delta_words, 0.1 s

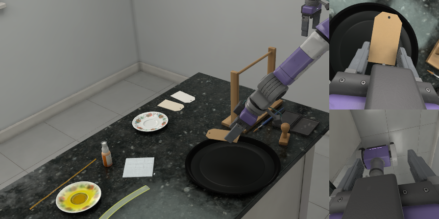R 617 777 1919, 0 100 0, 68 0 73, 94. L 155 821 1188, -52 83 20, 36 0 93, 59. Camera 940, -4 51 86, 100 9 0

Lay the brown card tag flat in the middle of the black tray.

R right 0 L right 16 down 34 near 24 close 4
